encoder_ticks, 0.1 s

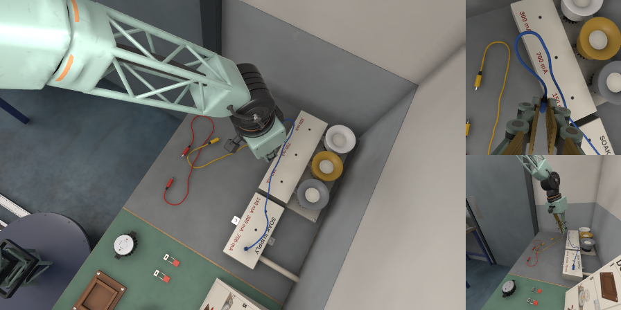R joints 41 52 83 -5 30 -9, 759 -666 154, 16 -20 -97, -48 -87 10, 11. Torso joints 197. Base. Camera 443 -705 969, 30 13 -94, 51 -86 4
2520,2643,2996,1987,2388,1947,11,197,0,0,2048

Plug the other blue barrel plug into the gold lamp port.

2522,2636,3059,2002,2222,1973,0,196,0,0,2048
